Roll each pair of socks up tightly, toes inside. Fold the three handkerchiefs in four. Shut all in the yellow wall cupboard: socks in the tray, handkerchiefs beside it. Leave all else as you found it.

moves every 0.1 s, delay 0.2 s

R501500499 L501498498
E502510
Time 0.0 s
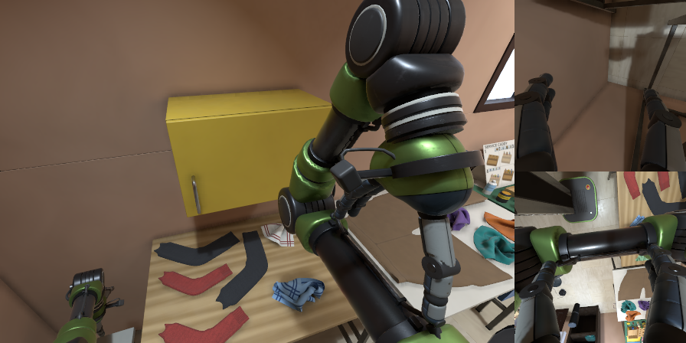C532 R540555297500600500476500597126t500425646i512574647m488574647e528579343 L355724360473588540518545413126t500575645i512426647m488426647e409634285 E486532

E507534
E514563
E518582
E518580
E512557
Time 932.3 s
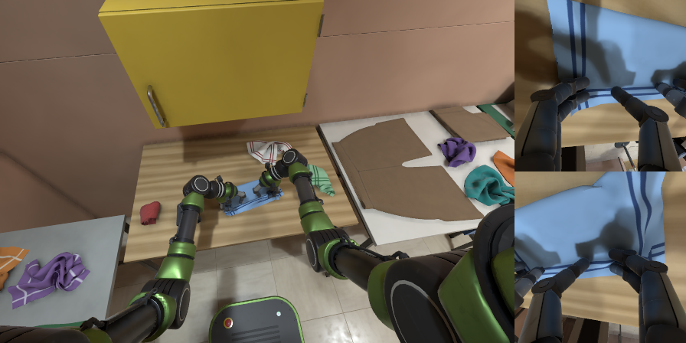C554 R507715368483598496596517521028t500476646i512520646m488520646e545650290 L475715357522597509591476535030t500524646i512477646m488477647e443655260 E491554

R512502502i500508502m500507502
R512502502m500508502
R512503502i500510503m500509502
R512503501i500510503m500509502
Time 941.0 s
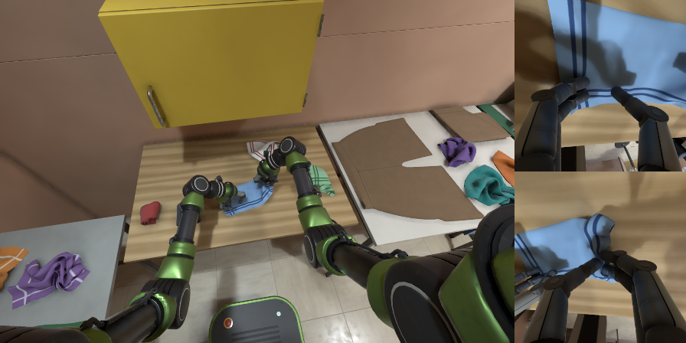C554 R506704375489599504597510522000t500493642i512507644m488508644e544649292 L475715357522597508591476535030t500524646i512477647m488477647e443655260 E491554

Li500497501
hold
L500504498
R499498499 L500502498
R497495498501500500500 L500500498
R495493497 L500498498
R493491496 L499496498
R491490496501499499500 L498493498
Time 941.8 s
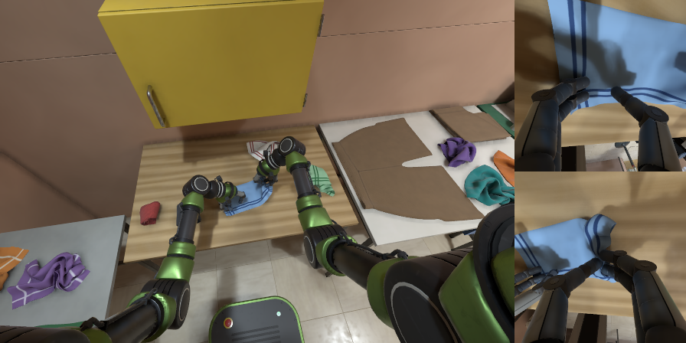C554 R507699382489599504597510522000t500493642i512507644m488508644e545645298 L476710363522597508591476535031t500524646i512477647m488476647e445651266 E491554

R489490495 L497490498i500500499m500498500
R488490495501499499500 L497488498i500501499m500502499
R487491494 L496487498i500502499m500503499
R486492493502499499500 L493485496502500499500m500503499
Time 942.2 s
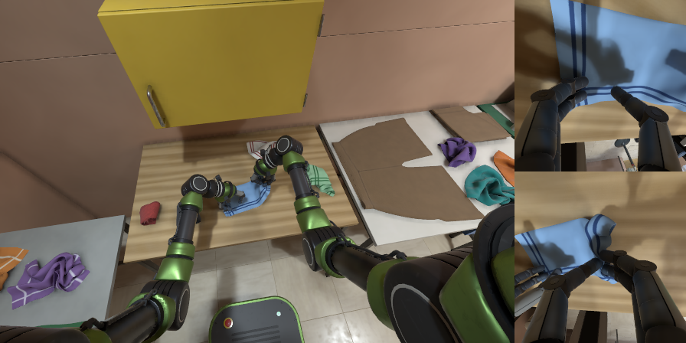C554 R504696380490599505597508523000t500493642i512507644m488508644e544646297 L475708362522597508590476535033t500524646i512475647m488473648e445652265 E491554

R484493493502500498500 L487483492504500498500
R483494492502500497500 L480481487506499497500
R481495491502500497500 L473480481506499496500
R479495491502500497500 L469480479507499496500
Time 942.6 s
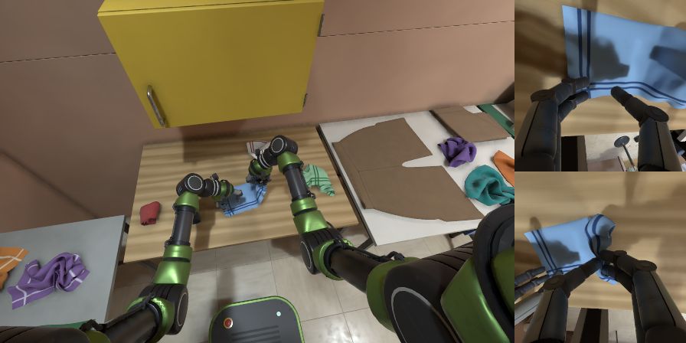C554 R499694379492599507597507524000t500493642i512507644m488508644e543646295 L472703361524597511590474535031t500524646i512477647m488476647e444652263 E491554

R479497491502500496500 L468481479507499496500
R479498492502500496500 L470482482506499496500
R479501491502500495500 L472484485505499495500
R479503491502500495500 L474485488505499495500
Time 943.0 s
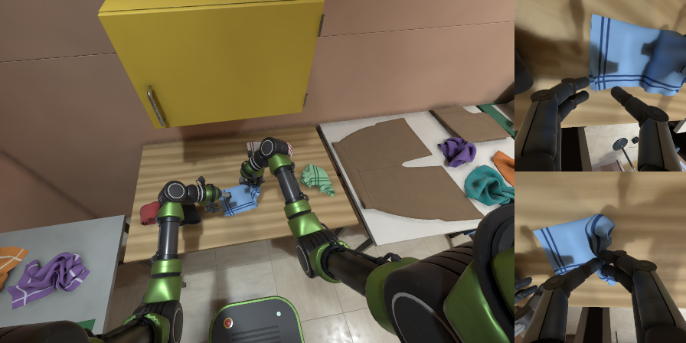C554 R493692376496599509597502524000t500493642i512507644m488508644e540646294 L463697355528594519588467534031t500524646i512477647m488476647e442654254 E491554

R479505491501500495500 L476487490505499495500
R479506491501500495500 L478488491505499495500
R481507492501500495500 L480491491505499495500
R482508492501500495500 L482493492504499496500
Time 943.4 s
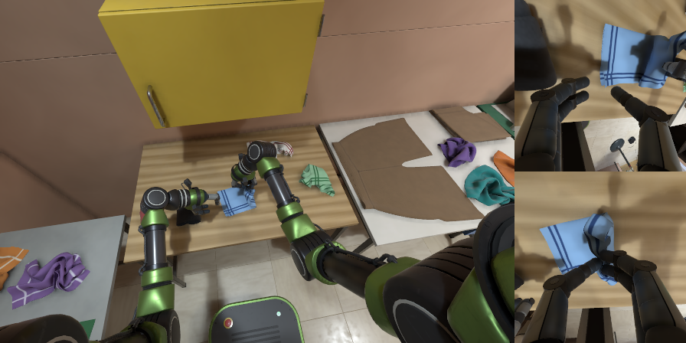C554 R486694374502599511597496524000t500493642i512507644m488508644e537646293 L454692351533591525586460532031t500524646i512477647m488476647e442655248 E491554

R484508493501500495500 L484494493
R486508494500500496500 L487495494501500498500
R487508494500500496500 L488496495501500498500
R489509495500500496500 L490497495
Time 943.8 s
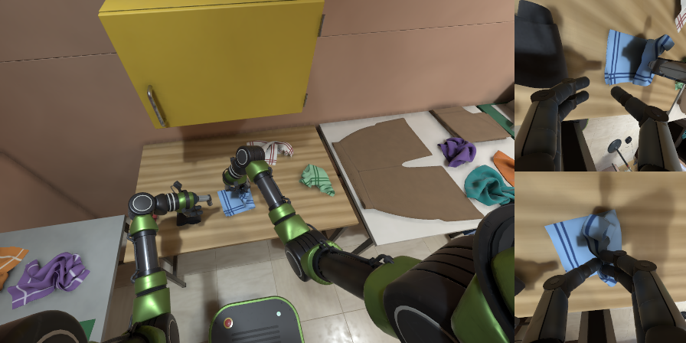C554 R480696371508599512597490524000t500493642i512507644m488508644e534646293 L448690349537588529584455531031t500524646i512477647m488476647e442655246 E491554

R489509495500500497500 L491498496501500499500
R491509496499500497500 L493499496501500499500
R492508496499500497500 L494499497
R495506497 L496499497
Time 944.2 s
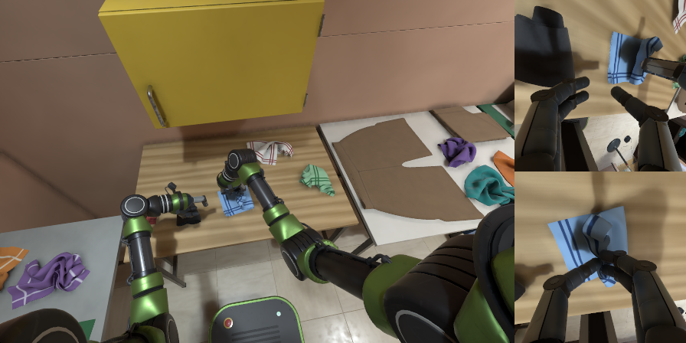C554 R476700370512599511596486524000t500493642i512507644m488508644e531645293 L445689348538587530583453531031t500524646i512477647m488476647e441655246 E491554

hold
R499501499
hold
hold
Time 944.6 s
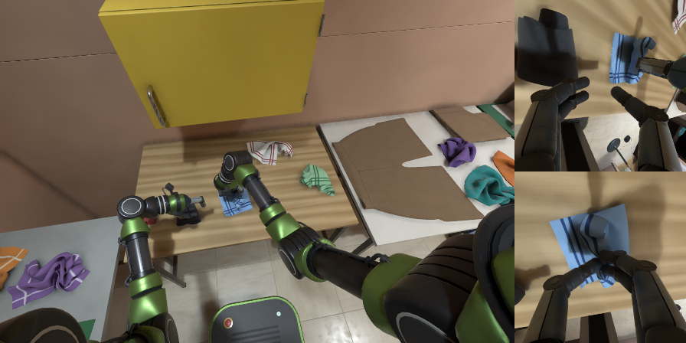C554 R475702369514598510596484524000t500493642i512507644m488508644e529644294 L443689347539587530582452531031t500524646i512477647m488476647e441655245 E491554

hold
L500499500
R498502498500500498500 L495498499
R495504497500500496500 L489497498
R491507496499500495500 L484496497
R489508495499501494500 L482496497
R489509495499501494500 L481496498
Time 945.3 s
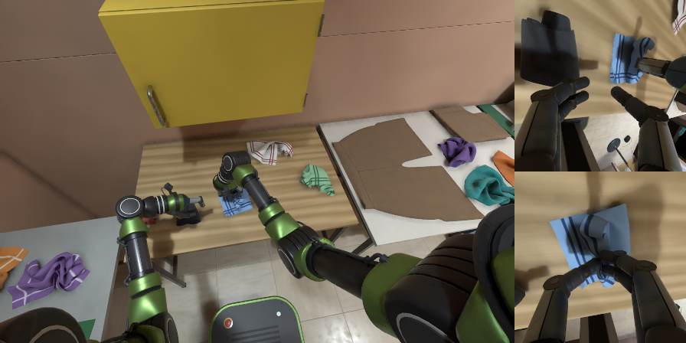C554 R474702369516598510595482524000t500493642i512507644m488508644e528643295 L442688347539587530582452531031t500524646i512477647m488476647e441655246 E491554

R489509496498500494500 L482496498
R491510496498500495500 L482496498
R492508497498500496500 L483496497
R495506497 L488497498500500500500
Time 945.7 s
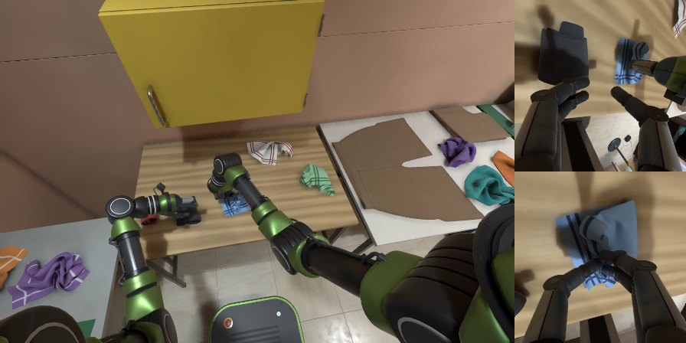C554 R470706368523597509594476524000t500493642i512507644m488508644e524641297 L435687346539587531582452531031t500524646i512477647m488476647e440655248 E491554

R498502498
hold
R501500499500500500500
L501499499
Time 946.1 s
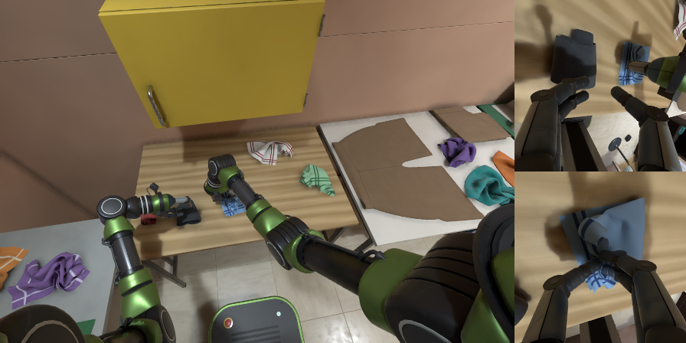C554 R468708367527596507593473524000t500493642i512507644m488508644e521639299 L431686346539587530582452531031t500524646i512477647m488476647e438655249 E491554

R501499499
R501499499
hold
R503500500
R505500501
R506500501 L501499499
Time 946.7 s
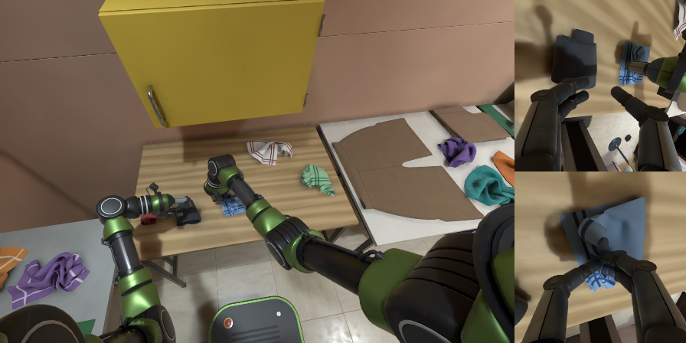C554 R468708367527596507593472524000t500493642i512507644m488508644e521639299 L431686346539587530582452531031t500524646i512477647m488476647e438655249 E491554

R506500501
R506500501
R507501502
R507500502
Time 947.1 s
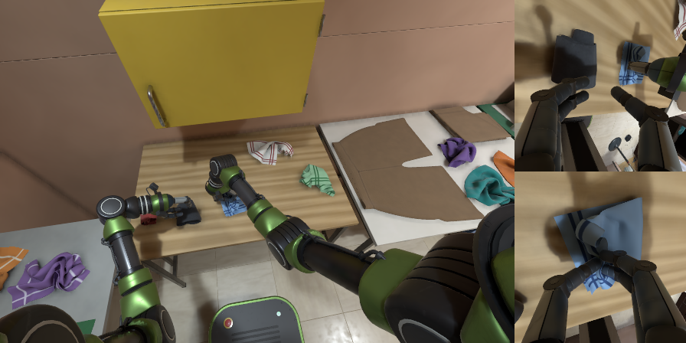C554 R470708367527596507593473524000t500493642i512507644m488508644e522639299 L431686346539587530582452531031t500524646i512477647m488476647e438655249 E491554

R506500502
R504500501
hold
hold
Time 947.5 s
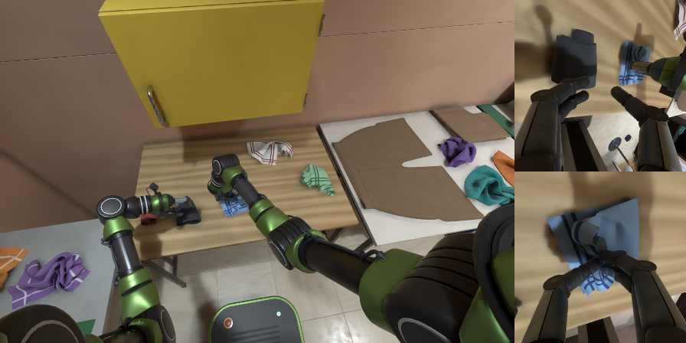C554 R471709368527596507593473524000t500493642i512507644m488508644e523639299 L431686346539587530582452531031t500524646i512477647m488476647e438655249 E491554

R501499499
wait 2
Rt500502500i500498500m500498500
Rt500498501i500501501m500501501
Rt500493503i500506502m500506502
R500498499t500491503i500508502m500507502
Rt500493502
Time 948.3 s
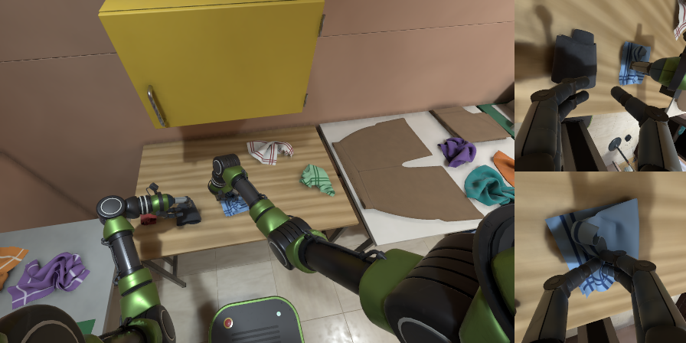C554 R472709368527596507593473524000t500492643i512508645m488508645e523640299 L431686346539587530582452531031t500524646i512477647m488476647e438655249 E491554

hold
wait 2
Rt500498500i500502500m500502500
R500498499500500501500
R500497499t500497500i500503500m500504500
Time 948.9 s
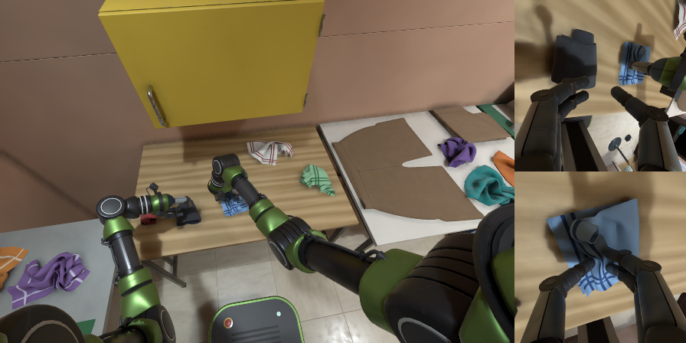C554 R471709368527596507593473524014t500484646i512515647m488514647e523640299 L431686346539587530582452531031t500524646i512477647m488476647e438655249 E491554

R500497498499500502500m500503500
R500497498499500502500t500497500i500503500m500504500
R499497498499500502500
R499495498499500503500
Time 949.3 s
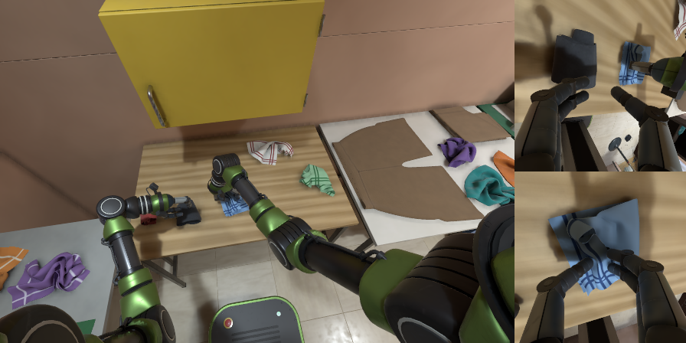C554 R471708368525597506593474524020t500481646i512518647m488518647e523640299 L431686346539587530582452531031t500524646i512477647m488476647e438655249 E491554

R498492498499500504500
R497489498499500505500
R496488497499500506500
R497488497499500506500t500498500i500502500m500502500
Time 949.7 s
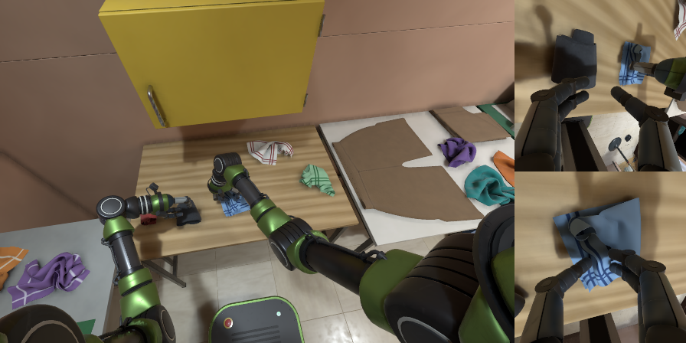C554 R470706368522597505594477524023t500479646i512520647m488520647e524640298 L431686346539587530582452531031t500524646i512477647m488476647e438655249 E491554

R497488497499500506500
R499486498498501507500t500498500i500502500
R502483498498503509500
R506481498498505511500
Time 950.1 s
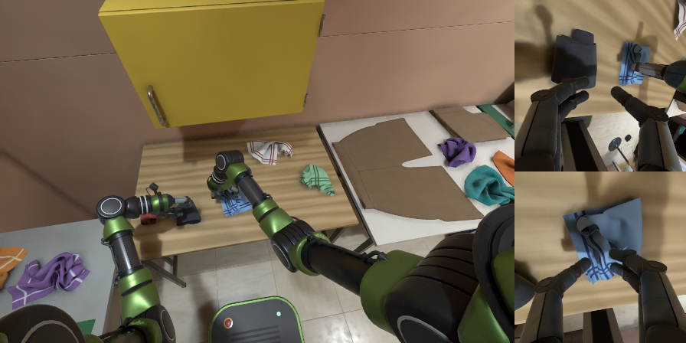C554 R469703367515599504596484525027t500478646i512521647m488522647e525641297 L431686346539587530582452531031t500524646i512477647m488476647e438655249 E491554

R508480498498506511500
R509480498497506512500
R509479498497506512500
R508483498498505510500
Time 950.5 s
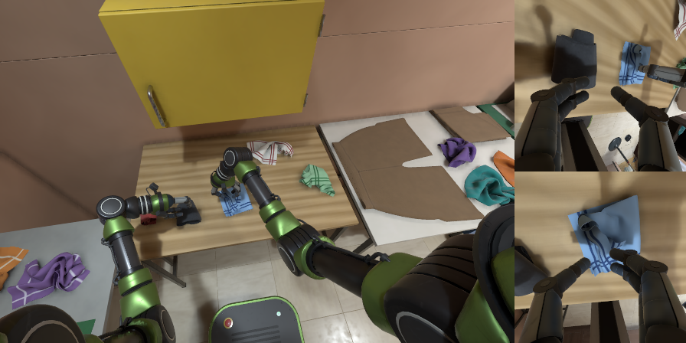C554 R470697367504600501598496520028t500477646i512522647m488522647e529643296 L431686346539587530582452531031t500524646i512477647m488476647e438655249 E491554

R505489499499503506500
hold
hold
hold
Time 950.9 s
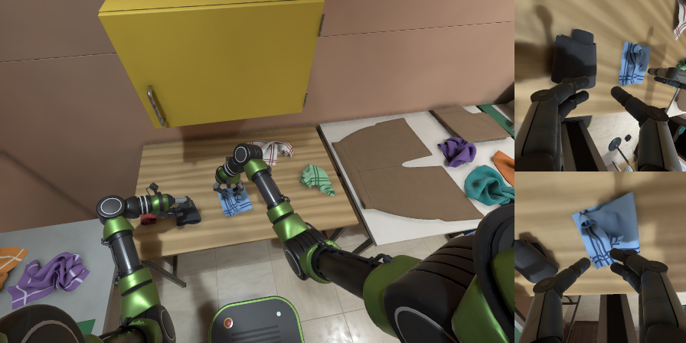C554 R471692366494600499599507515028t500477646i512522647m488522647e533645294 L431686346539587530582452531031t500524646i512477647m488476647e438655249 E491554

R508497500500501500500 L505499501499499501500
R517495500500502500500 L511499503497498502500
R525494500500504500500 L516499504496496503500
R529494500500504500500 L518499505495496503500t500499500m500501500
R531493501500505500500 L520500506495495503500t500496499i500503499m500504499
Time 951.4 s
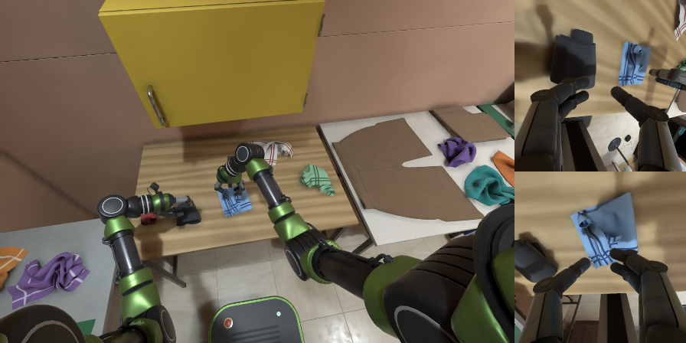C554 R473691367493600499599507514028t500477646i512522647m488522647e534646293 L432686346538587530582453532031t500524646i512477647m488476647e439655249 E491554

R534493502500505500500 L521501508494495503500t500499500i500501500m500501500
R535492502500505500500 L522502508494494504500i500501500m500501500
R537493502500506500500 L523502510494494504500
R539492502500506500500 L524502510494494505500
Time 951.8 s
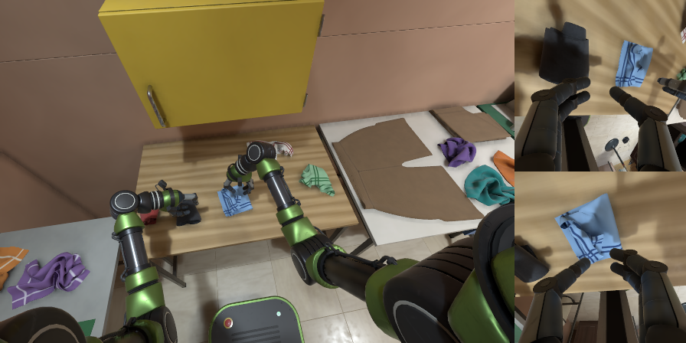C554 R483689367493600499599507509028t500477646i512522647m488522647e538648291 L438687348534591526582458539027t500522645i512478646m488478646e439655249 E491554

R540492503500506500500 L525502511494494505500t500498500i500503500m500502500
R541492503500506500500 L526503512493493505500t500496498i500503499m500503499
R542492504500506500500 L527504513493493504500t500498500i500502500m500502500
R543493503500507499500 L527505514493492504500t500495499i500503499m500503499
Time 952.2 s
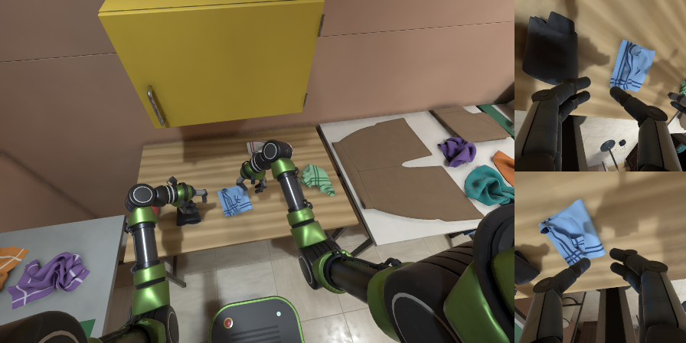C554 R495687368493600500600507502028t500477646i512522647m488522647e543649288 L445688352527594521581466548027t500523646i512478646m488478647e441655250 E491554

R544493503501508499500 L528505515494492505500t500499501i500502501m500502501
R544492504502509499500 L531505517494490505500t500498500i500502500m500502500
R544492505503510499500 L533505519494489505500t500493498i500506499m500506499
R544493505503510499500 L536506522495488505500t500498500i500502500m500502500
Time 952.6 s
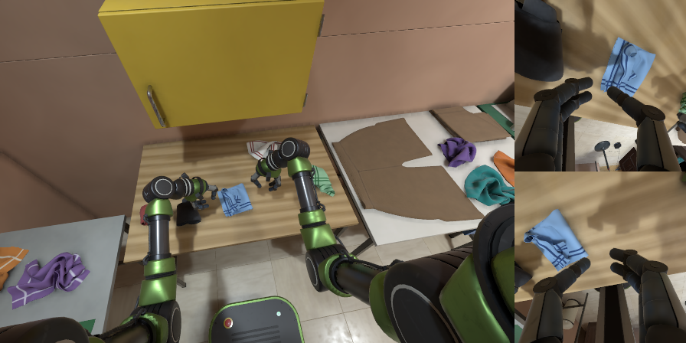C554 R509684370493600501600507494028t500477646i512522647m488522647e547650286 L454690357521597515578474557020t500518645i512482646m488481646e442654254 E491554

R543493506503510499500 L537507525495488505500t500495499i500504499m500505499
R543493507503510499500 L537509526495489505500t500502501i500499500m500499500
R542493507503510498500 L536510526495489505500t500496499i500504499m500504499
R541494506504510498500 L533511524496489505500t500502501i500500501m500500501
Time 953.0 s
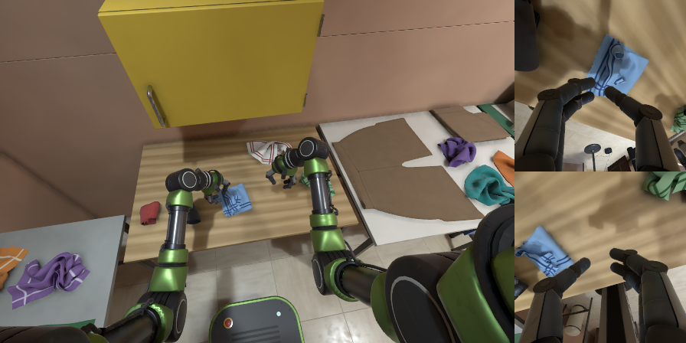C554 R524682372494600505598507483028t500477646i512522647m488522647e551651284 L465692364513599510571483568013t500515644i512485646m488485646e444653261 E491554

R540494506504510498500 L530511522496489504500t500498500i500501500m500502500
R539495505504510499500 L525512518496489504500t500500501i500501501m500501501
R538496505503510499500 L520513515496489504500t500497499i500502499m500502499
R537497504503509499500 L513514510496490504500t500492497i500507498m500507498
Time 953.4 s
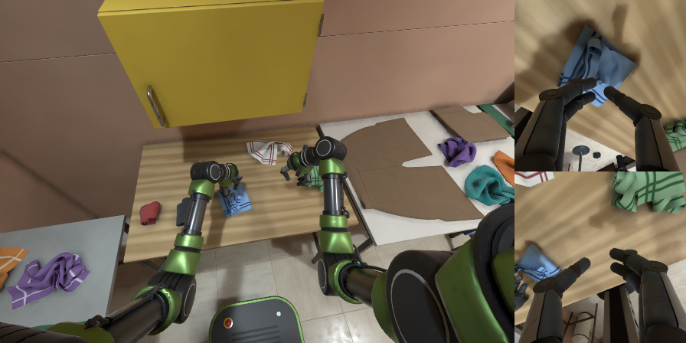C554 R537680374496599509596507472028t500477646i512522647m488522647e554652282 L476696372507600505563492577011t500514645i512486646m488487646e448650270 E491554

R535498504503509499500 L508515506497492504500t500499500i500501500m500501500
R533498503503508500500 L504518503498494503500t500496499i500503499m500504499
R531499502503508500500 L502522500t500503502i500498501m500499501
R529499501503507501500 L500524499500499500500t500504502i500498501m500498501
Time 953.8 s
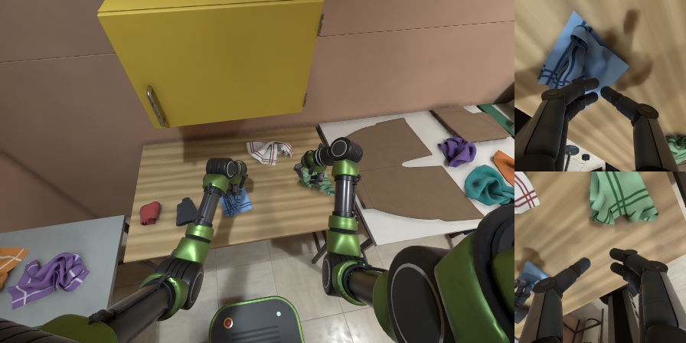C554 R550679377498599513592507462028t500477646i512522647m488522647e556652281 L481701377502600500553499585001t500509643i512490645m488491645e452647277 E491554

R525499501503506501500 L499523499t500504502
R517499501 L499517499i500499501
R508499500501502500500
hold
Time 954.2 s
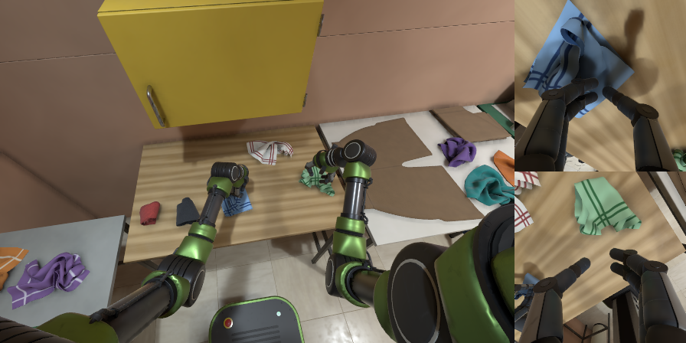C554 R560679378498599516589510455028t500477646i512522647m488522647e558652280 L481708377501600500551500586006t500512645i512489646m488489646e453646278 E491554

R500499499
hold
hold
hold
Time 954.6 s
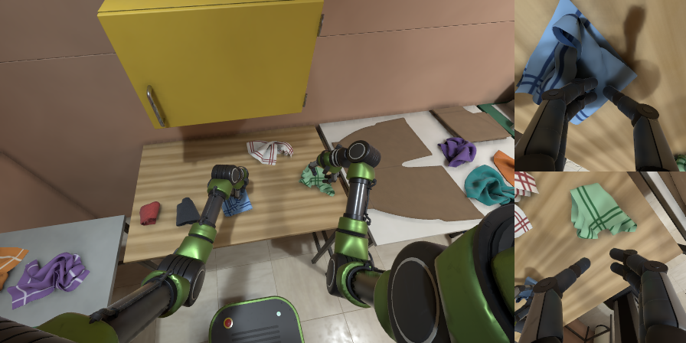C554 R562679378498599517588510453028t500477646i512522647m488522647e559652280 L481711377501600500551500586007t500513646i512488647m488489646e453646278 E491554

hold
hold
R499498499
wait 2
R499499499
L499500499
L499501499
L499502499
L500502499
L500502499
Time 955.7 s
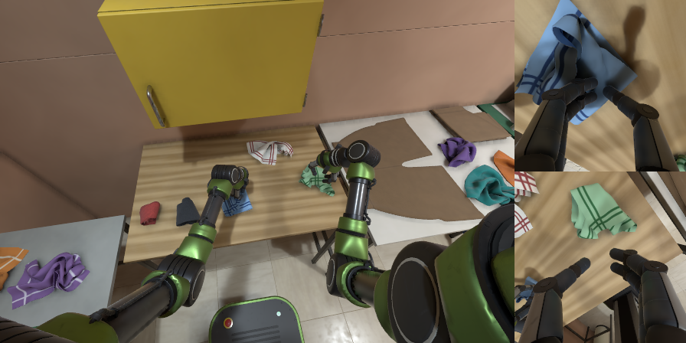C554 R562679378498599517588510454028t500477646i512522647m488522647e559652280 L481711377501600500551500586007t500513646i512488647m488489646e453646278 E491554

L500502499t500504500i500498500m500497500
L499503498i500497500
L498502497t500508500i500494500m500494500
L498502495m500494501
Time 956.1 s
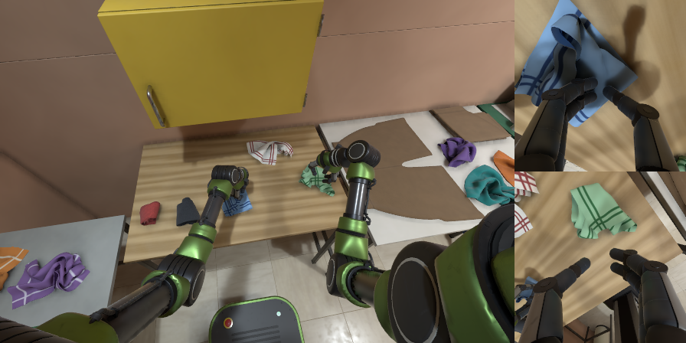C554 R562679378498599517588510454028t500477646i512522647m488522647e559652280 L481712377501600500551500586008t500513645i512488646m488488646e453646278 E491554

L497501495t500510501i500491501m500491501
L497501495t500509501i500491501m500491501
L497502495t500511501i500489501m500489501
L498502495t500509501i500490501m500490501
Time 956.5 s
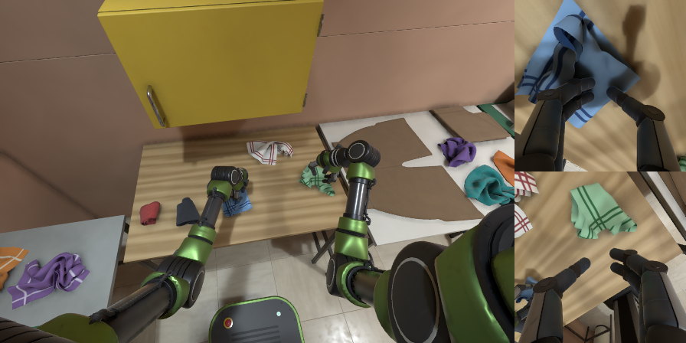C554 R562679378498599517588510454028t500477646i512522647m488522647e559652280 L481712376501600500551500586019t500519645i512483646m488483646e452647277 E491554

L498502495t500511501i500489501m500489501
L497501495
L497502495t500511501i500489501m500489501
L497502495
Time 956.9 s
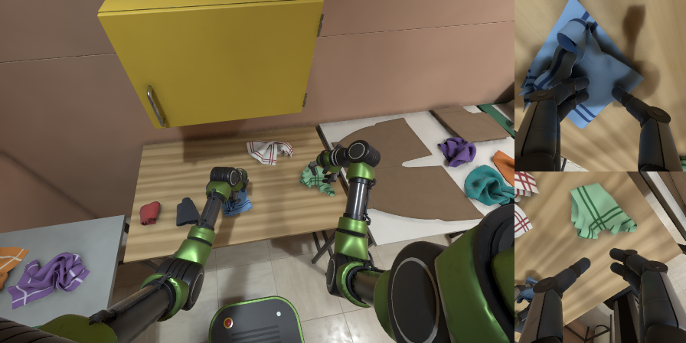C554 R562679378498599517588510454028t500477646i512522647m488522647e559652281 L480712375501600500551500586034t500526645i512475646m488475646e452647276 E491554

L498502495t500510500i500490500m500490500
L498502495
L497502495t500510500i500490500m500490500
L497501495t500505501i500495501m500495501
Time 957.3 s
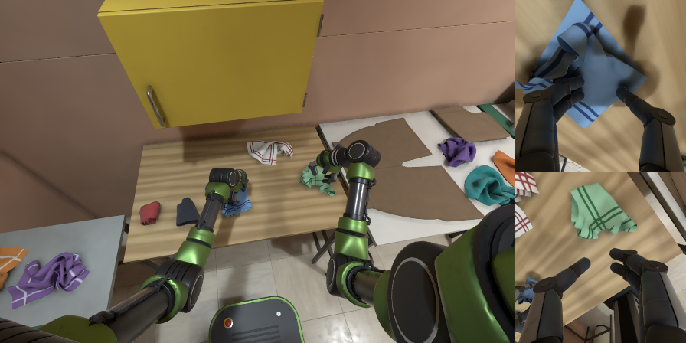C554 R562679378498599517588510454028t500477646i512522647m488522647e559652281 L480712374501600500551500586047t500533645i512468646m488469646e452648275 E491554

L497501495t500505501i500495501m500496501
L498502495t500498500i500501500m500502500
L498502495i500501500m500501500
L497502495t500499500
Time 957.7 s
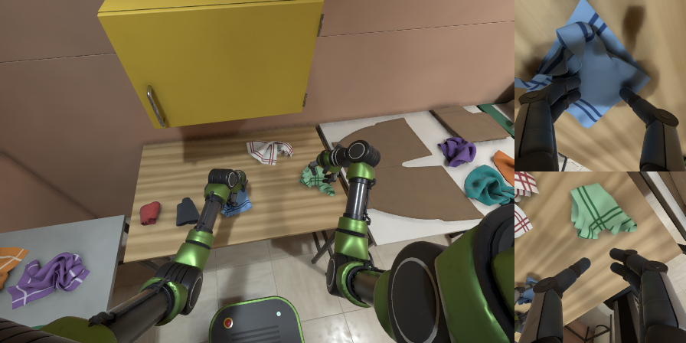C554 R562679378498599517588510454028t500477646i512522647m488522647e559652281 L479712373501600500551500586055t500537645i512465646m488465646e451648274 E491554

L497502495t500504501i500497501m500496501
L497502495i500495501
L497502495t500507500i500492501m500492501
L497502494t500507500i500491501m500491501
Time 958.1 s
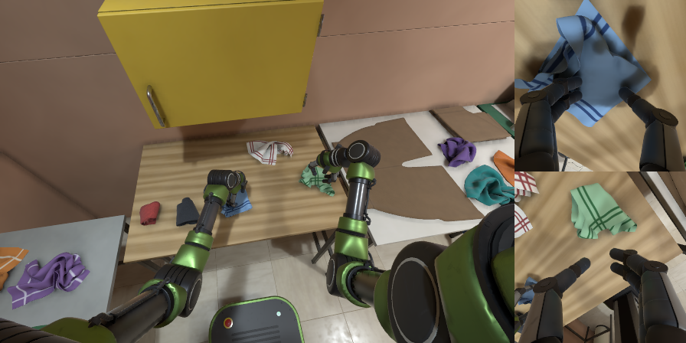C554 R562679378498599517588510454028t500477646i512522647m488522647e559652281 L478712372501600500551500586053t500536646i512466646m488466646e451649273 E491554

Lt500509499i500489500m500488500
L497502494t500509500i500488501m500488500
Lt500508500i500489500m500489500
Lt500507500m500491500
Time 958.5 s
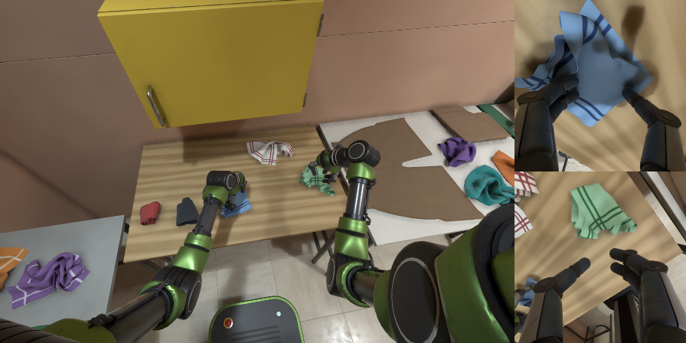C554 R562679378498599517588510454028t500477646i512522647m488522647e559652281 L478712371501600500551500586064t500542645i512460646m488460647e450649272 E491554

Li500492500
Lt500502500i500497500m500497500
Lt500494500i500504500m500505500
Lt500486499i500510500m500511500
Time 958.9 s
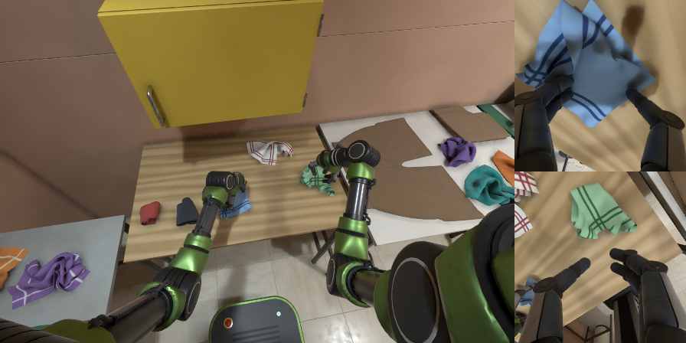C554 R562679378498599517588510454028t500477646i512522647m488522647e559652281 L477712371501600500551500586076t500547645i512455646m488452646e450649271 E491554

Lt500480498i500516499m500516499
Lt500483498i500515499m500515499
Li500512499m500511499
Lt500495500i500508500m500508500
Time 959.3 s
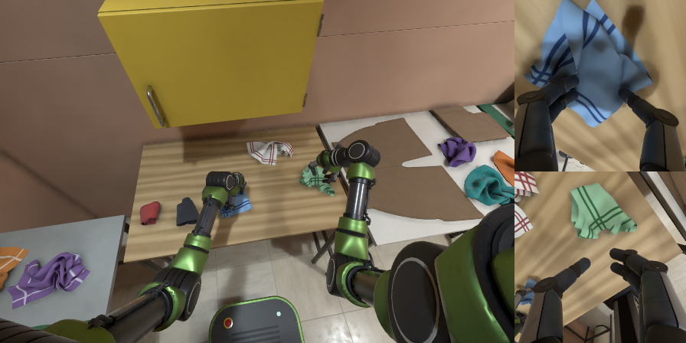C554 R561683371498599517588510453028t500477646i512522647m488522647e557656274 L476716364501600500552500585050t500531644i512465646m488463646e449653265 E491554

hold
Lt500500501
hold
Lt500501501
Lm500500501
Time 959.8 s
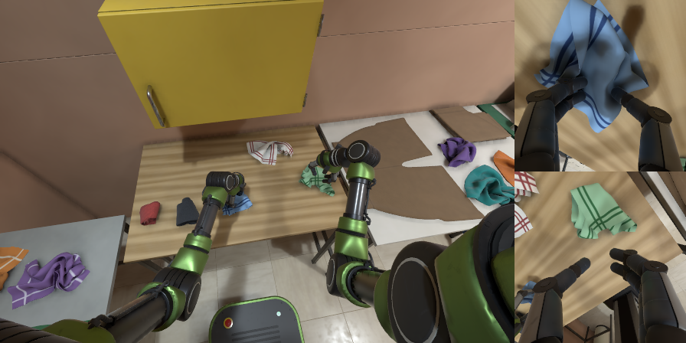C554 R562679378498599517588510454028t500477646i512522647m488522647e559652281 L477712371501600500551500586034t500525644i512475646m488473646e450649271 E491554

L499502498t500503501i500499501m500498501
L499502497t500510501i500491501m500492501
L498502496m500494501
L497502495t500518501i500483501m500485501
L497502494t500507500i500492500m500494500
L497502494t500514500i500485500m500485500
L497503494t500507500i500490500m500491500
